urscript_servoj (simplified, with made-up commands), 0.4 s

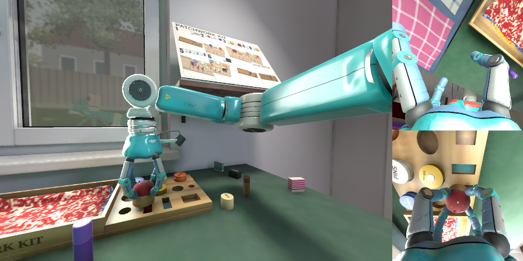R joints 78 41 -60 100 -97 99 132, 463 -131 844, 1 -1 -100, -51 86 -1, 39, tips 0 -25 122, 26 0 122, 0 27 122, -26 0 122. L joints 88 67 -58 108 -77 102 35, 441 250 968, 0 1 -100, 88 -47 0, 67, tips 0 40 124, 96 0 109, 0 -40 123, -96 0 109. Torso joints 328. Base. Head -36 2. Camera 152 -53 987, 81 -59 -4, -59 -81 0
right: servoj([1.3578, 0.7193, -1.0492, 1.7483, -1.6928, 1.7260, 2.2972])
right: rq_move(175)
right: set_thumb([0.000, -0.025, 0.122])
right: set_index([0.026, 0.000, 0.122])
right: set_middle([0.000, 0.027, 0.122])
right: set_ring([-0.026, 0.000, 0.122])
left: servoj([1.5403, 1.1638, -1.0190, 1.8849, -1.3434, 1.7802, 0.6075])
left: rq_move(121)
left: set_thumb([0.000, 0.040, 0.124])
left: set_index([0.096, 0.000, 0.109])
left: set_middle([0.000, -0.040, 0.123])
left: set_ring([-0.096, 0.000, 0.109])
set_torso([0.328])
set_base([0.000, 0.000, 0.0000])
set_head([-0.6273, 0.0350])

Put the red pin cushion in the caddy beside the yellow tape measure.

right: servoj([1.3955, 0.6481, -1.0650, 1.5921, -1.7100, 1.7128, 2.2192])
right: rq_move(205)
right: set_thumb([0.000, -0.005, 0.113])
right: set_index([-0.003, 0.000, 0.106])
right: set_middle([0.000, -0.003, 0.106])
right: set_ring([0.004, 0.000, 0.106])
left: set_ring([-0.096, 0.000, 0.108])
set_base([0.000, 0.000, -0.0001])
